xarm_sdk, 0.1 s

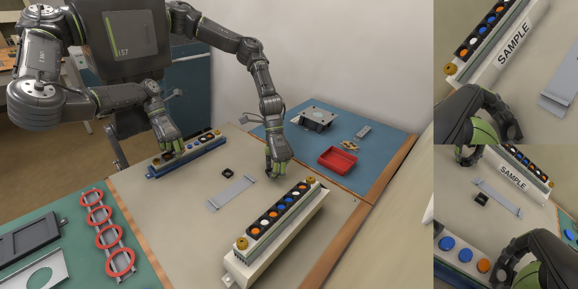R 349 -32 55, 1 1 -100, 100 -3 1, 24, tips 15 28 124, 24 66 125, 6 67 125, -10 42 56, -22 42 51. L 614 188 16, 0 0 -100, -90 44 -1, 24, tips 13 -27 124, 23 -66 125, 5 -66 125, -10 -43 56, -22 -42 51. Base. Camera 870 -289 520, -60 52 -61, 65 76 1
right.set_servo_cartesian([348.7, -32.4, 55.0, 179.7, -0.6, 88.1])
right.set_gripper_position(212)
right.move_thumb(14.7, 27.6, 124.0)
right.move_index(24.0, 66.1, 125.2)
right.move_middle(5.6, 67.0, 124.9)
right.move_ring(-10.1, 42.0, 56.2)
right.move_little(-22.0, 41.9, 51.1)
left.set_servo_cartesian([614.4, 187.9, 16.1, -179.7, -0.1, -115.8])
left.set_gripper_position(213)
left.move_thumb(13.2, -26.8, 124.2)
left.move_index(23.2, -65.7, 124.9)
left.move_middle(5.1, -65.9, 124.7)
left.move_ring(-10.0, -43.1, 55.7)
left.move_little(-21.8, -41.7, 51.3)
base.move(0.0, 0.0, 0.0)

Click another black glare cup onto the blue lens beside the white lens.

right.set_servo_cartesian([345.8, -32.7, 54.8, 180.1, -0.4, 88.3])
right.set_gripper_position(77)
right.move_thumb(18.1, 57.9, 112.6)
right.move_index(22.0, 51.0, 120.5)
right.move_middle(5.3, 51.9, 119.4)
right.move_ring(-10.6, 41.5, 56.8)
right.move_little(-21.6, 41.9, 51.0)
left.set_servo_cartesian([614.6, 188.4, 14.8, -179.6, -0.1, -115.8])
left.set_gripper_position(84)
left.move_thumb(16.1, -56.3, 113.9)
left.move_index(21.6, -51.9, 120.7)
left.move_middle(5.0, -51.5, 118.8)
left.move_ring(-10.2, -43.5, 55.5)
left.move_little(-21.4, -41.7, 51.3)
base.move(0.0, -0.1, 0.0)
